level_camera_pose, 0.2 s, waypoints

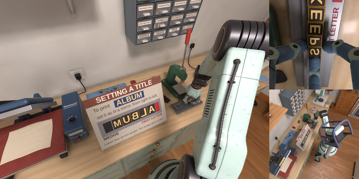R 368 665 504, 3 100 2, -5 2 -100, 23, tips 0 -22 147, 19 12 147, -12 7 146. Base. Head -25 47. Camera 1570, 0 74 68, 100 0 0
R592666376503600502495502400023t500500500i500500500m500500500 B500500500 E500500

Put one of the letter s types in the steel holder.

R592666376503600502495502400033t500497500i503500500m492505501
